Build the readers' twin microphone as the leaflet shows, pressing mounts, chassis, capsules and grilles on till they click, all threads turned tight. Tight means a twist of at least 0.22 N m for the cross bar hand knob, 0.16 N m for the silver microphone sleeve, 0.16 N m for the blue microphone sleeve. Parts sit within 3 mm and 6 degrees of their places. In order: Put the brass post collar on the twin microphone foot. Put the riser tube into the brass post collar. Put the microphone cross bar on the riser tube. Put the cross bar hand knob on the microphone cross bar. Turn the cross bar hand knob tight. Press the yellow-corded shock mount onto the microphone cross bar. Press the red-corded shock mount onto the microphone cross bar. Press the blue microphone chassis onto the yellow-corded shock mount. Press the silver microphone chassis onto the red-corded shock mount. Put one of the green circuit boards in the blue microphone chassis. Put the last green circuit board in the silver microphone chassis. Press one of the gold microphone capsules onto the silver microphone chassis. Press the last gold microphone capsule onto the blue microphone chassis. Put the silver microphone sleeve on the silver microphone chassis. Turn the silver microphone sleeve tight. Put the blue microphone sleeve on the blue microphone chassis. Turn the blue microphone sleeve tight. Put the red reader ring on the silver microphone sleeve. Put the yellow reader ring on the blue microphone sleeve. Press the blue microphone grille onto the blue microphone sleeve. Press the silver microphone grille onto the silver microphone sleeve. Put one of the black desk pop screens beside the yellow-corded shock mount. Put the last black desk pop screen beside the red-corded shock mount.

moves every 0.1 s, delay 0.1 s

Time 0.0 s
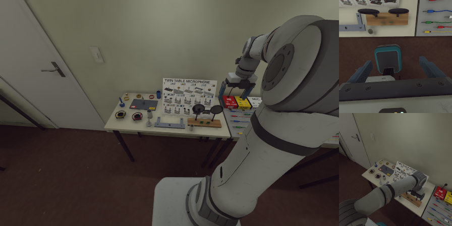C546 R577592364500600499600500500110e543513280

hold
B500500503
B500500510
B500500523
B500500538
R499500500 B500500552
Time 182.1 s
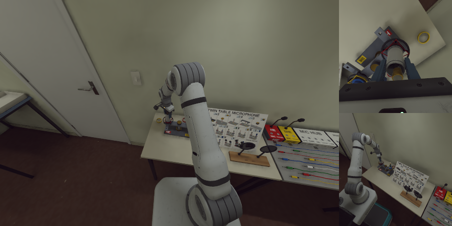C546 R495668403508600504451501587041e512547335

R500501500500564501500
R500501500501564501500
R500501500500564501500
R500501501500564500500
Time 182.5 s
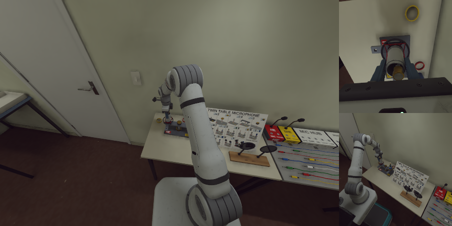C546 R495668403508600496538500593041e512550337

R500501500500564500500
R500501500500564500500
R500501500500564501500
R500501500500564501500
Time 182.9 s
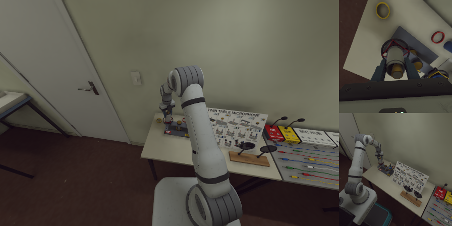C546 R495668403503600491596500529041e514551338

R500501500500564500500
R500501500500564501500
R500501500500564501500
R500501500500564501500
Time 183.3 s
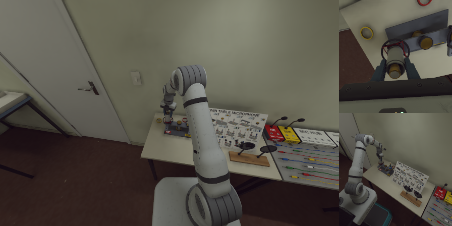C546 R495668403495600493582500443041e516549338

R500501500500564501500
R500501500500564501500
R500501500501564501500
R500501500501564501500
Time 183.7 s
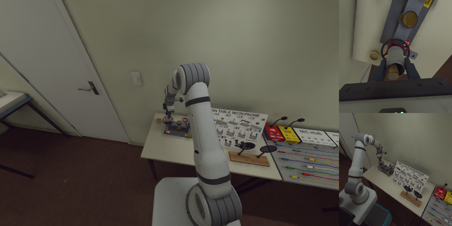C546 R495668403491600499507500400041e517546336

R500501500501563501500
R500501500501563501500
R500501500500560501510
R500501500500539501509
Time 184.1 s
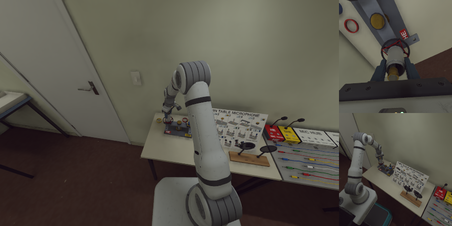C546 R495668403494600507427500432041e516545334

R500501500500516500500
hold
hold
hold
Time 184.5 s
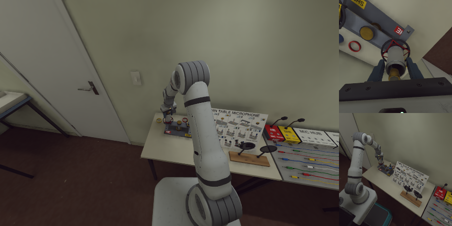C546 R495668403496600508413500452050e516545334

hold
R500500500
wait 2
R500500500500477500500
R500500500500454499500
R501500500500443499500
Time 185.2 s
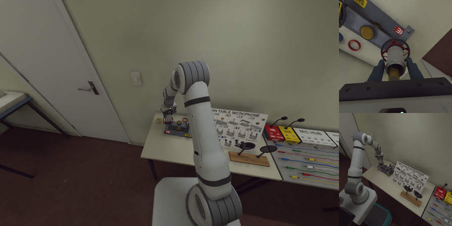C546 R495668403495600507424500435050e516545334

R500499500499442499500
R500499500499441499500
R500500500500441498500
R501500500501442498500
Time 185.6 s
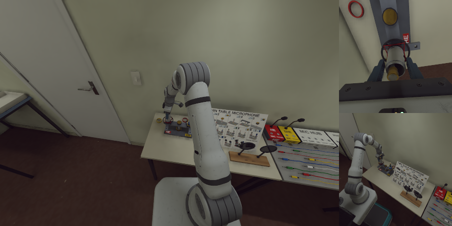C546 R495668403493600500496500400050e517547336

R500500499500442499500
R500500500500441499500
R500500500501441499500
R500500500501441499500
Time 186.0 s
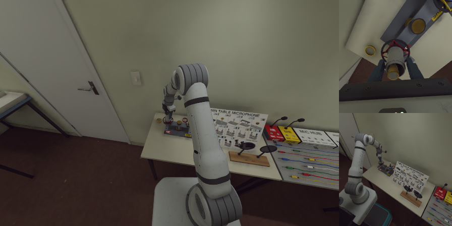C546 R495669403496600496571500429050e516548337

R500499500501442499500
R500500500501442499500
R500500500501442499500
R500500499501441500500
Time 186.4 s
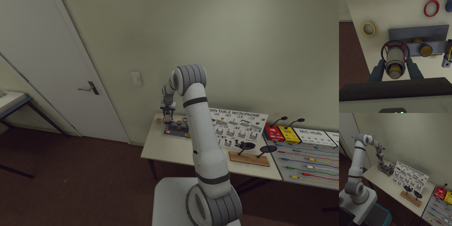C546 R495668403500600496600500504050e514549337

R500500499501441500500
R500500500501442500500
R500499500501442500500
R500499500501442501500
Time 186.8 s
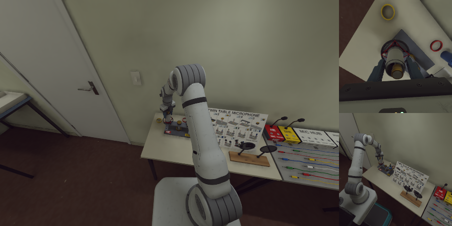C546 R495669403502600498565500576050e514548336

R500499500501441501500
R500500500501441501500
R500500500500441500500
R500500500500442500500
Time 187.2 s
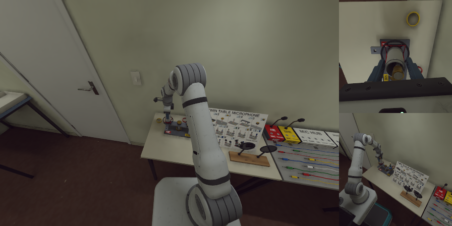C546 R495668403501600500488500599050e514547336

R500500500500446501496
R500500499499465501500
R500499500500485500500
R500500500500497500496
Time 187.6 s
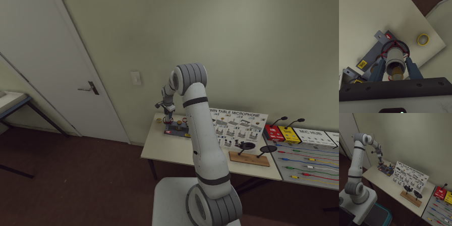C546 R495668403500600500433500574046e515547336

hold
R500500500500501500496
hold
hold
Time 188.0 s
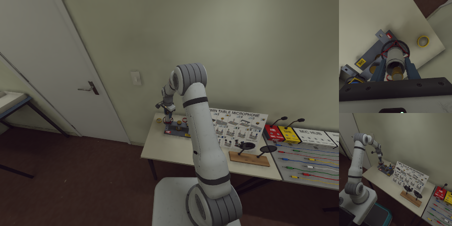C546 R495668403500600500432500573042e515547336

hold
hold
R500500500500525500500
R500500500500550500500
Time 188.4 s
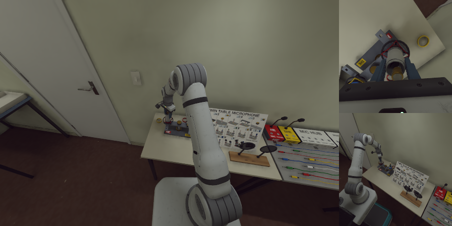C546 R495668403500600500441500581042e515548336

R500500500500562500500
R500500500500563501500
R500500500500564501500
R500500500500564501500
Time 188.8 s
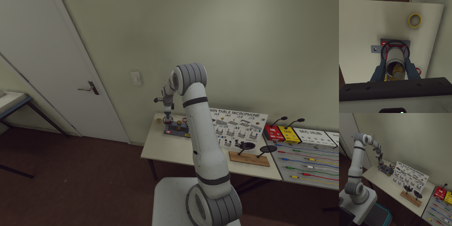C546 R495668403500600500525500597042e515547336

R500500500500564500500
R500500500500564500500
R500500500500564500500
R500500501500563501500
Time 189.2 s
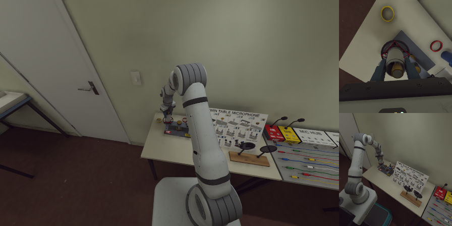C546 R495668403500600500591500541042e515547336

R500500501501563501500
R500500501501564501500
R500500501500564501500
R500500500500564501500
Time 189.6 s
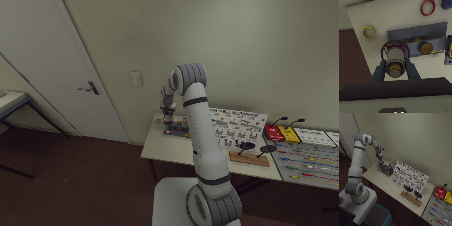C546 R495669403500600500589500454042e514548336

R500500500500564501500
R500500500500564501500
R500500500500564501500
R500500500501564501500
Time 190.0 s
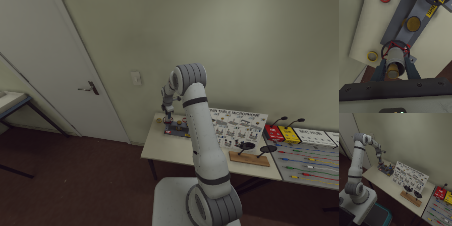C546 R495669403500600499519499402042e514548336

R500500500501563500500
R500500500500563500500
R501500500500564501500
R500500500501560501510
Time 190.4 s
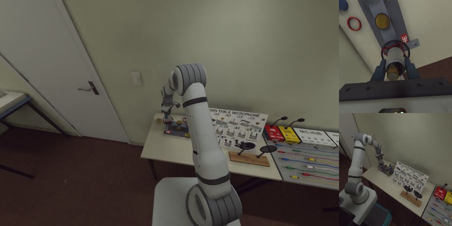C546 R495669403500600499436499423042e515548336

R500500500501539500508
R500500500500516500500
hold
R500500500500496500500
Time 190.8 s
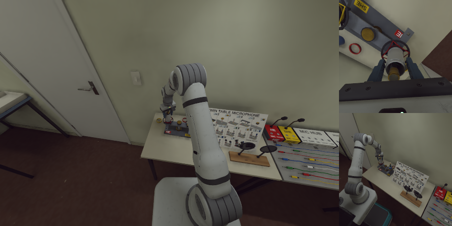C546 R495669403500600500413500450050e515548336

R500500500500475500500
R500500500500452500500
R500499500500439500500
R500499499501436499500
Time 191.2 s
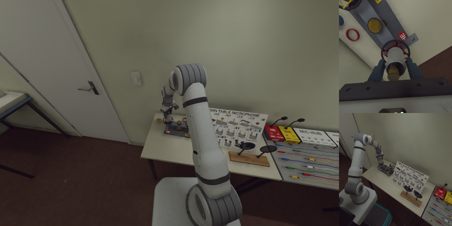C546 R495669403500600499452499412050e515548336

R500499499501436499500
R500500500500436500500
R500500501500436500500
R501500500500437499500
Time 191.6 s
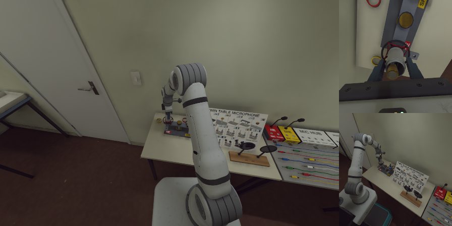C546 R495669403500600500539500408050e515548336

R500500499500437499500
R500500500500436499500
R500500501500436500500
R500499500500436500500
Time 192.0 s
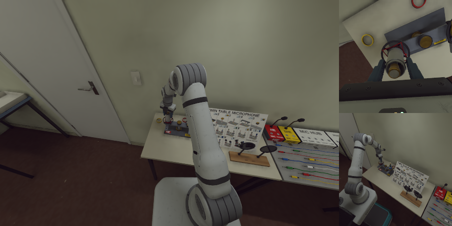C546 R495669403500600500596500473050e515548336

R500499499500437499500
R500500499500437499500
R500500500500436499500
R500500500500436500500
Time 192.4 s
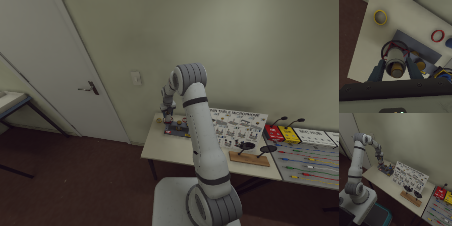C546 R495669403500600500581500558050e515547336

R500500500500436500500
R500500500500436499500
R500500500500436499500
R500499500500437500500
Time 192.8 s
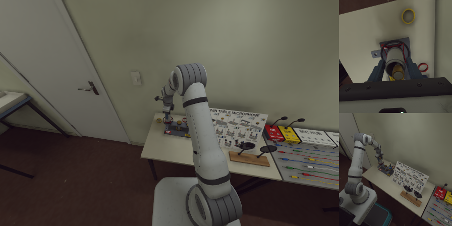C546 R495669403500600500504500600050e515548336

R500499500500437500500
R500500500500440500496
R500500499500461499500
R500500499500484500496
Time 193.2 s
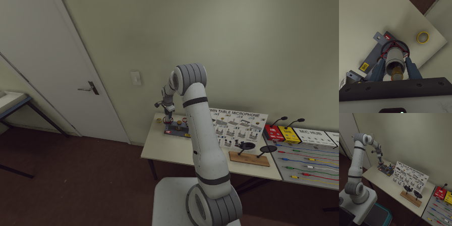C546 R495669403500600500434500575046e515548336

hold
R500500500500500500496
hold
R500500500501500500496
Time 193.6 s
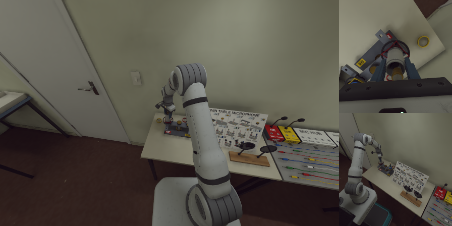C546 R495669403500600499432500573041e515548336

hold
hold
R500500500500525500500
R500500500500550500500
